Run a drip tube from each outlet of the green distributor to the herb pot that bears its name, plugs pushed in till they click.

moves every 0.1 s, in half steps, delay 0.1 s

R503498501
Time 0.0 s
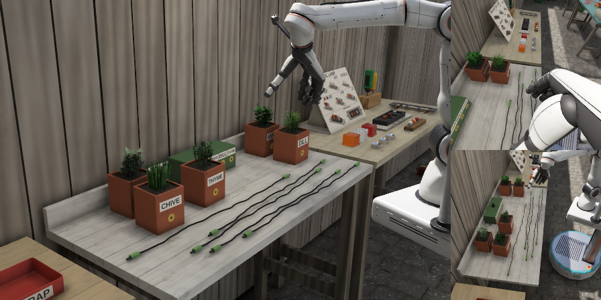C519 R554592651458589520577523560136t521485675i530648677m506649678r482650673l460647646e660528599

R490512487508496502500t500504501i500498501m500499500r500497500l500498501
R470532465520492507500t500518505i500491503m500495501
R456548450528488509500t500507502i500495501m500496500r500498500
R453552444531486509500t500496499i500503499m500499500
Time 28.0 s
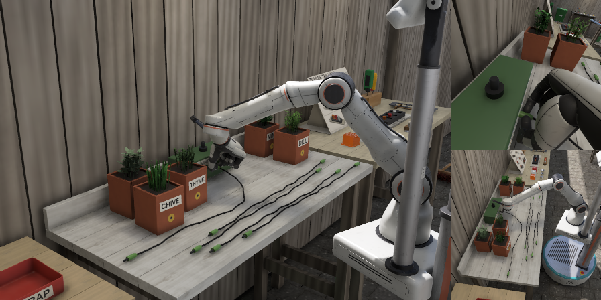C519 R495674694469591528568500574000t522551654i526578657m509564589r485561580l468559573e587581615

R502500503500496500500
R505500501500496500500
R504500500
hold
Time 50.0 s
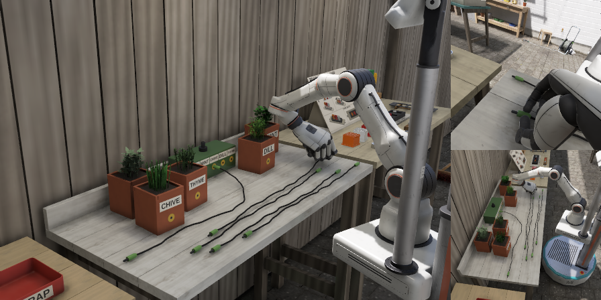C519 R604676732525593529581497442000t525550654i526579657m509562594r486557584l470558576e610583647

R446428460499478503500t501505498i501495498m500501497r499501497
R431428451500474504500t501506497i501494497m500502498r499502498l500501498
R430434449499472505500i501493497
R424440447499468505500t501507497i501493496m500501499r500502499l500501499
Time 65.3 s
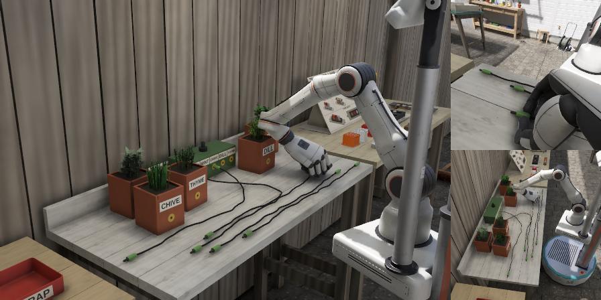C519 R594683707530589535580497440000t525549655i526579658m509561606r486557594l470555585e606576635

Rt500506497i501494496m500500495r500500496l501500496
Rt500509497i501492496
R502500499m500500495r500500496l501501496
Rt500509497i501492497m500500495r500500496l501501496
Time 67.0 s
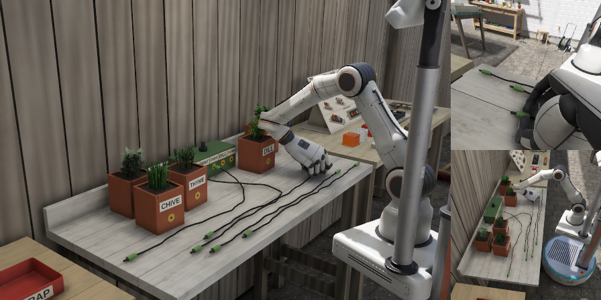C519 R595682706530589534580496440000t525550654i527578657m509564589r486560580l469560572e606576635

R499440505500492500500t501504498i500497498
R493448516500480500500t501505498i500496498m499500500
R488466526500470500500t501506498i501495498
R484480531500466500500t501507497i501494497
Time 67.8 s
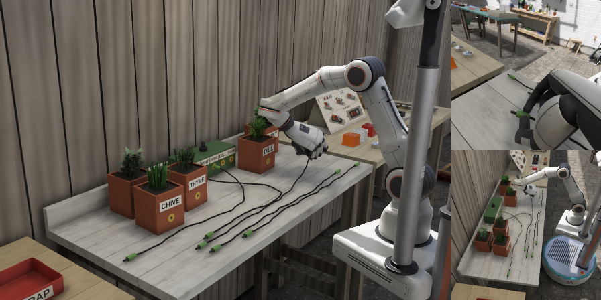C519 R589668716516589542596497471000t525550655i526578657m509564589r486561579l469560572e611570627

R484490531501464502500i501493496
R485490533501464502500t501508497i501492496
R485494533501464502500t502509496i502491495
R486496532501464502500t501509496
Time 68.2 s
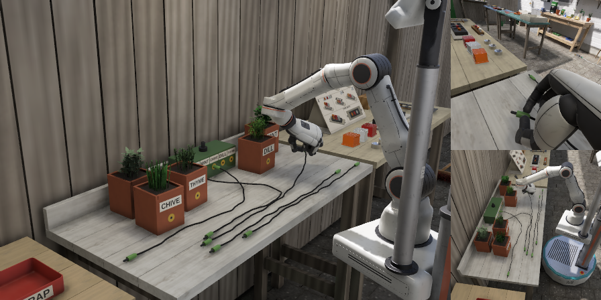C519 R584667723503590544600497498000t525550654i526578657m510564589r486561579l469560572e614568624

R486496532501464502500t501510496
R486496532501464502500
R486496534501462502500
R486500534502464503500
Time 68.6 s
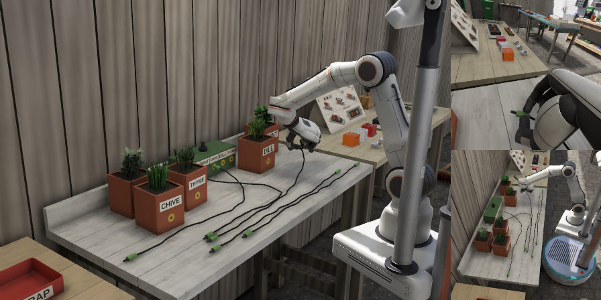C519 R580666731491590543597498525000t525550655i526578657m510564589r486561579l469560572e617566622

R486500534502464503500
R486502532501464502500
R485504533501464502500
R486508534501464502500
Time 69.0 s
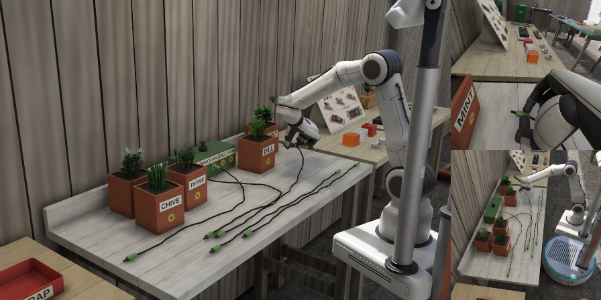C519 R575667739478590538584499554000t525550655i526578657m510564589r486561579l469560572e621564621

R485508537502462503500
R485510537500464504500
R487510533499466503500
R493506520501480502500
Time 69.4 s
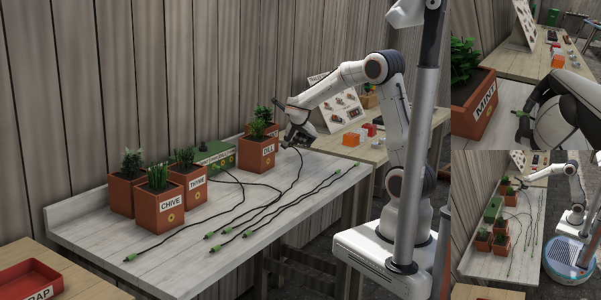C519 R571669745468590531569500572000t525550655i526578657m510564589r486561579l469560572e623565623

hold
Rt501508497i501492497
R502498499503500501500t501506497i501495498
Rt500505498i500496499
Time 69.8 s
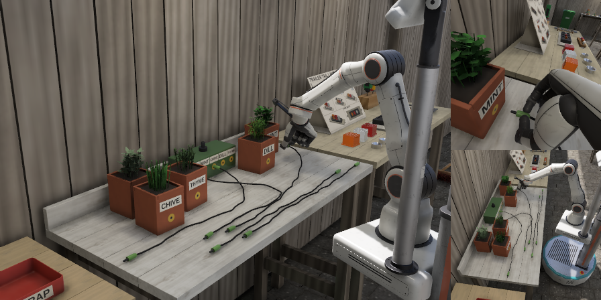C519 R569670748465589528562500578000t525550655i526578657m510564589r486561579l469560572e623565624

R502498499m500500501r499500500
R500498500l501499501
R486506508496504498500i501495497r500500501
R472514519492506495500
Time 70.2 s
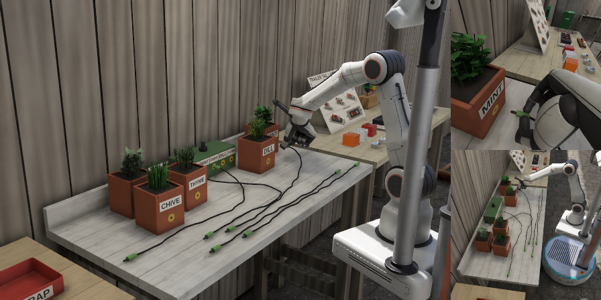C519 R569670748465589529562499578000t525550655i526578658m510564590r485561580l469559572e623565625

R468516521
R474510515498502497500t501506497i501494497r500500499
R486502508t501507497i501493497l500501499
Rt501505498i501495498m500500499
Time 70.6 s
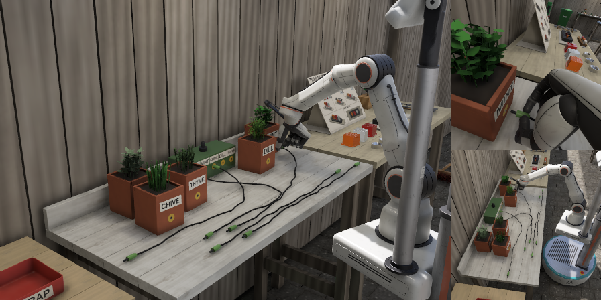C519 R563674752469591526564500576000t525550655i526578657m510564590r486561580l469559573e618569631

Ri501495497
R502498499t500505498l501500500
Rm500500501
R498498504500496500500l501499501
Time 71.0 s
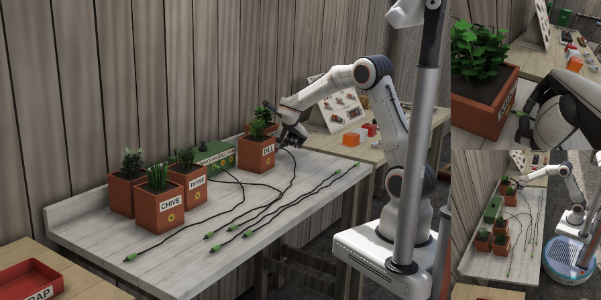C519 R563674752469591526565500576000t526550655i526578657m510564589r486561580l469560572e617570631

R492498507499494498500i501495498r499500500
R492498507
R496498505
hold
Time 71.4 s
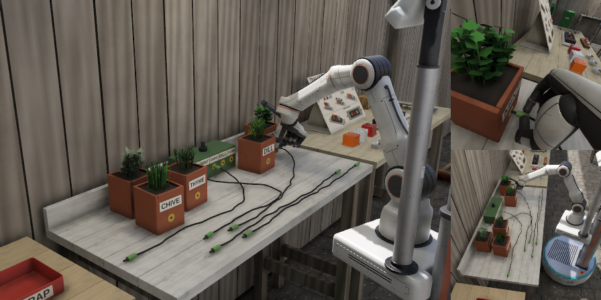C519 R561674754469592525563500578000t525550655i526578658m510564590r485561580l469559573e616570632

R500496500
hold
hold
hold
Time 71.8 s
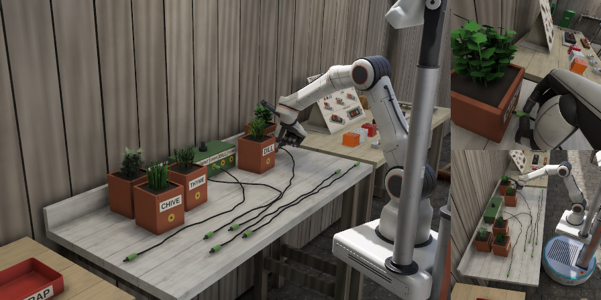C519 R561674754469592525563500578000t525550655i526578658m510564590r485561580l469559573e616571633

hold
R499498498t501508497i502492496m500499502r500500501l501500501
Rt501512494i502488493
R497498499t501513494i502487493m499500500
Rt501514494i502487493r500501499l500500499
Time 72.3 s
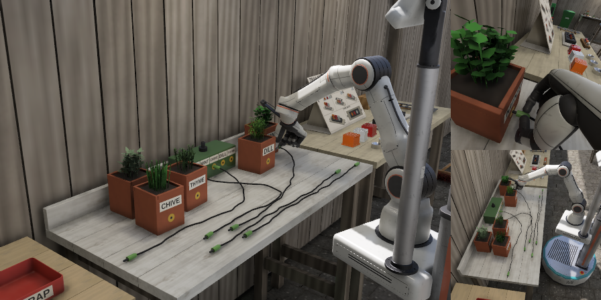C519 R561674754469592525563500578000t525550655i526578657m510563591r485560581l469559574e616571633

Rt502515493i503486492m500501498
R495498503t502518491i503483490r500501498
R468498521500504500500t503521489i504481488
R443496534500508500500t503523488i503478486l501501500
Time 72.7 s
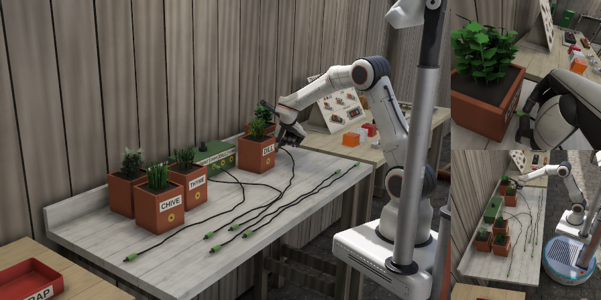C519 R560674754469592525563500578000t525551655i528578657m509564590r486561580l469559573e616571633

R453498526t507525486i502475483
R479498512501496502500t507527485i506473482
R494498506i506473481
hold
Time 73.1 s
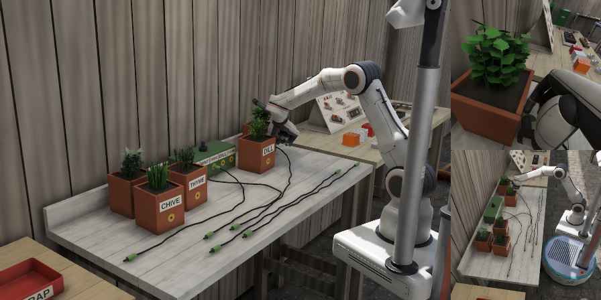C519 R554674759470592526565500576000t522551654i526578658m509564589r486561579l469560572e611575637

hold
hold
hold
hold
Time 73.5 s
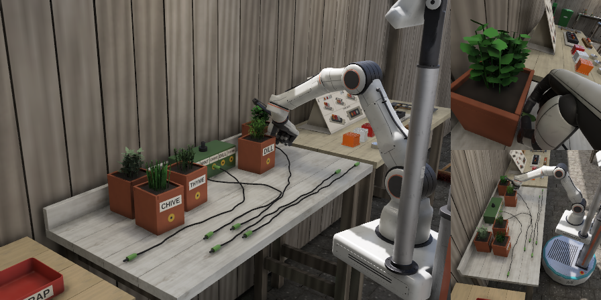C519 R553674759469592526565500576000t522552655i526578658m509564589r486561579l469560572e611575637

Rt504517492i504483490
R503498498t501503499i501497499
Rt500499500i500501500
Rt500498500i500502500
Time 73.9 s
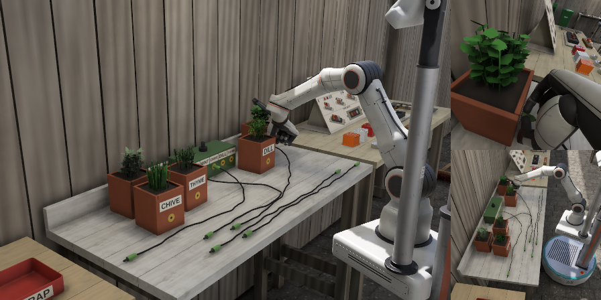C519 R553673759469592526564500577000t522551655i526578658m509564589r486561579l469560572e611575637

R509502495502498503500t500498500i500502500
R514504492505498504500t500497500i500502500
R517504490506498506500t501493500i499509499m500499505r500498503l501498503
R514504489504498507500t502490501i499510499m500499508r500496505l500498503
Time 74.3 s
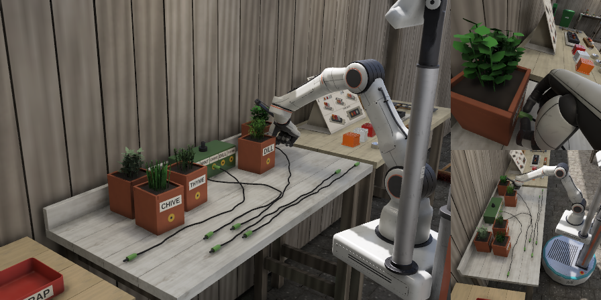C519 R555674758467590527563500577004t522547655i526581658m509564590r486561580l469560572e613574636

R511500491503498505500t502493500i499507499m500500508r500497509l501497508
R504498495t501499500m499500508r500500506l500499505
Rt501504499m499499507r500500504l501499503
Rm500498505r500500503l501500502
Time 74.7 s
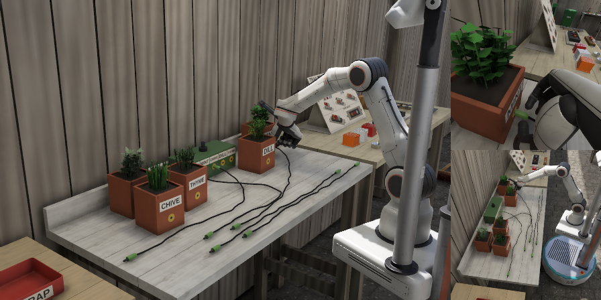C519 R556675757464589528562500578015t524540655i525590657m509563601r486558589l469556580e615572634

Rt500502500m500500503r500500503l501500502
Rm500500502r500500503l500500502
Rt500504500i501495500r500499503l500499503
hold
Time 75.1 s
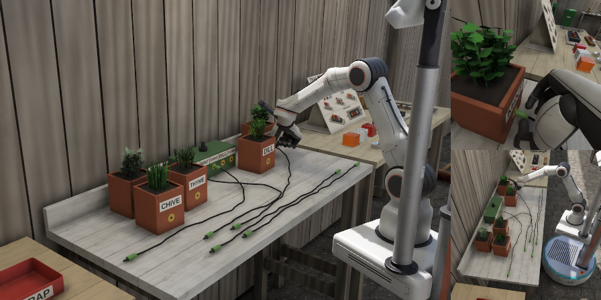C519 R556675757464589528563500578011t524543655i525590657m509562605r486558592l469556582e615572634

Rt500504500i500495500l501500502
Rt500503500i500495500
Rt500498500i500495500
Ri501495500
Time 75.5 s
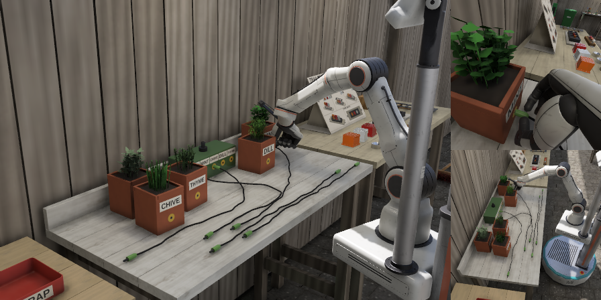C519 R556674757464589528563500578004t525548655i525584657m509561605r486557594l470556585e615572634

Ri501494500
Ri501494500
Rt500502500i500499499
Rt501509497i501494496m500500499r500500498l500500498
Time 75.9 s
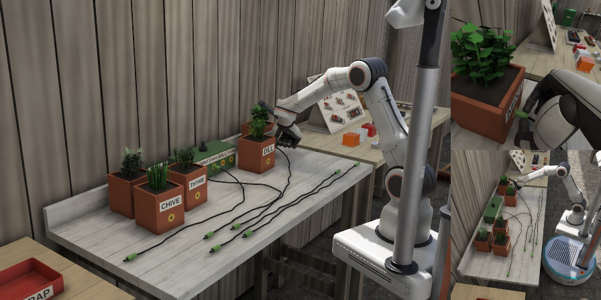C519 R556675757464589528563500578003t524545655i526578658m509561605r486557594l470556585e615572634

Rt502518493i503486491m500500496r500500496l500500496
Rt503525487i504478485m500500495r500500496l501500496
Rt503526487i504476484m500500495r500500496l501501496
Rt503526487i503474483m500500495r500500496l501501496
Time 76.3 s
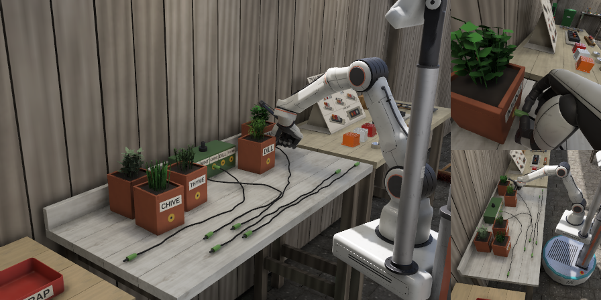C519 R556675757464589528563500578000t525550653i528577656m509562601r486557590l470556581e615572634

Rm500500496r500501496
Rm500500496r500501496l500501497
Rm500500496r500501496l500501497
Rm500500496r500501496l500501497
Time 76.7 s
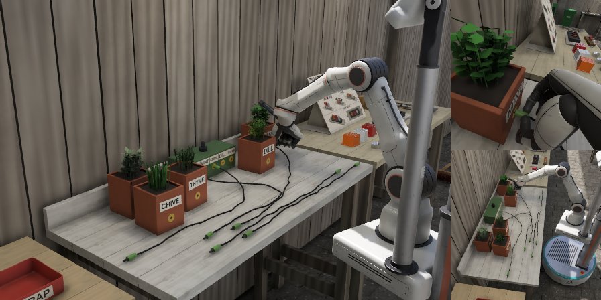C519 R556674757464589528563500578000t524551654i527577657m509562595r486558585l470557576e615572634

Rm500501496r499501497l500501497
hold
Rm500502498r499502498l500501498
hold
R502496499
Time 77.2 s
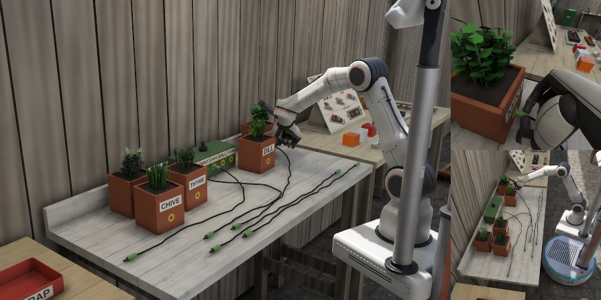C519 R556674757464589528563500578000t524551654i527577657m509564590r486559580l469559572e615572634

R486496508500502500500
R459496525500508500500
R450494530
hold
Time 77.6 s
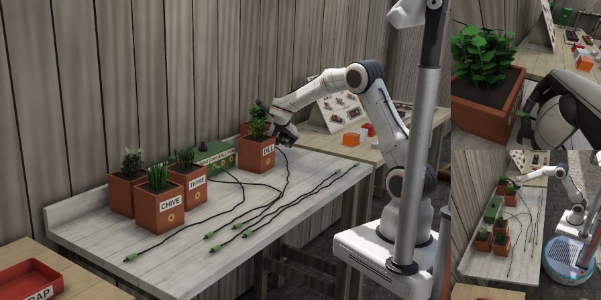C519 R552674760465589529565501576000t522551654i527577657m509564590r485560580l469559572e612574636

R492496507501496502500
hold
hold
R497498502
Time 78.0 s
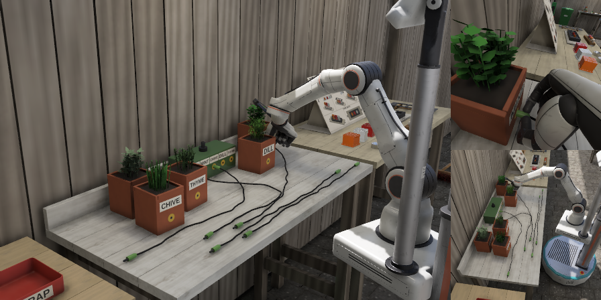C519 R551674761465589529565501576000t522551654i526577657m509564590r485560580l469559572e611576638

R500498500
R502498499
hold
hold
R498498501t502514493i502486492
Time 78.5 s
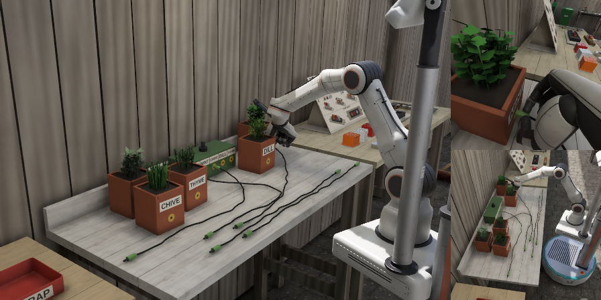C519 R551674761465589529565501576000t523551654i527577657m509564590r485560580l469559572e611575637

R497498502t499500500i500499500
R498498501t500499500i500501500
R502498499t501499500i501501500
R503498498t501498500i500502500
R505496497t501498500i500502500
R504494495t501492500i498512499m500499506r500500504l501498505
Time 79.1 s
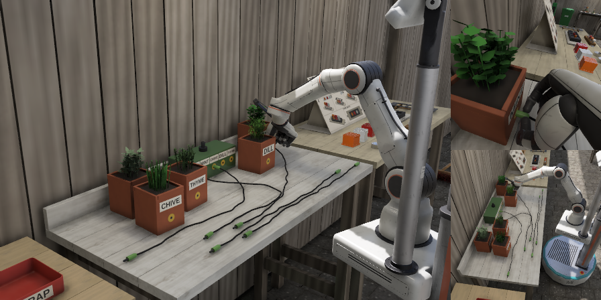C519 R551674760465589529564501576002t522548654i527579657m509564590r485560580l469559572e611575637

R505490497t501487501i498516499m500499508r500498505l500498505
R505482497t500488500i498515499m500500508r501496506l501498508
R509470495t500494500i499507500m500500508r500498507
R514452489t501500500m500499507r500500506l500500504
